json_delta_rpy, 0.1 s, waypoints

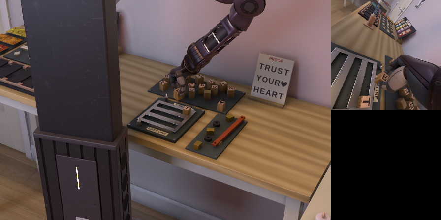R 225 -217 905, 1 0 -100, 64 77 1, 10, tips 12 23 104, 13 54 105, 6 37 54, -8 34 49, -18 33 44. Base. Camera -1359 -616 1858, 81 23 -53, 27 -96 -1

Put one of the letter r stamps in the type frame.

{"arm": {"position": {"x": -26.4, "y": -14.9, "z": -0.5}, "rotation": {"roll": -0.2, "pitch": 0.7, "yaw": 37.4}, "grip": 0.00, "thumb": {"thumb_x": 1.1, "thumb_y": 15.2, "thumb_z": -4.8}, "index": {"index_x": 2.1, "index_y": -14.9, "index_z": -5.0}, "middle": {"middle_x": 0.0, "middle_y": 0.8, "middle_z": -0.6}, "ring": {"ring_x": 0.0, "ring_y": 0.8, "ring_z": -0.7}, "little": {"little_x": 0.1, "little_y": 0.8, "little_z": -0.7}}, "base": {"forward": 0.9, "left": 0.1, "turn_left": 0.0}}
